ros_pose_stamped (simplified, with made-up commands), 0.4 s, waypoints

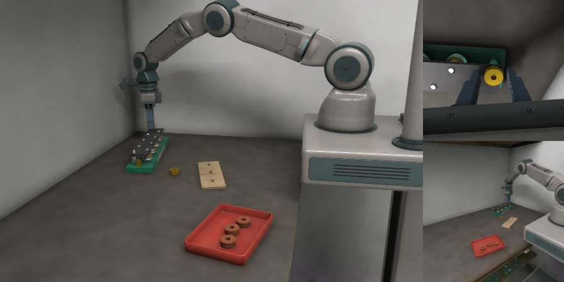R 709 -203 876, 0 -1 -100, 32 -95 1, 39. Base. Camera 169 1090 1252, 23 -92 -31, -97 -23 -3
pose: {position: {x: 0.7094, y: -0.2033, z: 0.8765}, orientation: {x: 0.987, y: 0.162, z: -0.001, w: 0.003}}
gripper: {position: 0.0387}
base: {forward: 0.0000, left: 0.0000, turn_left: 0.000}

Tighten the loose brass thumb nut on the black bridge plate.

pose: {position: {x: 0.7093, y: -0.2039, z: 0.8757}, orientation: {x: 0.807, y: 0.590, z: -0.002, w: 0.000}}
